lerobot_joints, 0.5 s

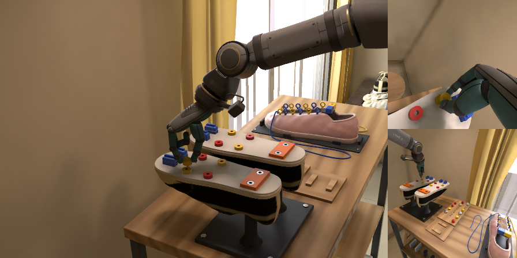R joints -36 34 -26 79 38 38 -37, 589 212 191, 0 0 -100, 85 53 0, 6, tips 13 26 105, 13 51 106, 5 38 53. Torso joints 583. Base. Camera 142 851 612, 50 -76 -42, -85 -53 -6
{"j1.pos": -36.1, "j2.pos": 34.3, "j3.pos": -26.1, "j4.pos": 78.9, "j5.pos": 37.8, "j6.pos": 38.0, "j7.pos": -37.1, "grip.pos": 7, "thumb_x.pos": 12.6, "thumb_y.pos": 26.0, "thumb_z.pos": 104.5, "index_x.pos": 13.2, "index_y.pos": 51.0, "index_z.pos": 105.6, "middle_x.pos": 5.2, "middle_y.pos": 37.7, "middle_z.pos": 52.7, "t1.pos": 582.9, "forward.pos": 0.0, "left.pos": 0.0, "turn_left.pos": 0.0}

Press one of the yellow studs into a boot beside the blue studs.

{"j1.pos": -35.6, "j2.pos": 35.4, "j3.pos": -25.3, "j4.pos": 78.9, "j5.pos": 38.5, "j6.pos": 36.8, "j7.pos": -37.8, "grip.pos": 0, "thumb_x.pos": 15.3, "thumb_y.pos": 46.6, "thumb_z.pos": 97.3, "index_x.pos": 16.9, "index_y.pos": 30.9, "index_z.pos": 97.4, "middle_x.pos": 5.2, "middle_y.pos": 37.7, "middle_z.pos": 52.7, "t1.pos": 582.9, "forward.pos": -0.1, "left.pos": 0.1, "turn_left.pos": 0.0}
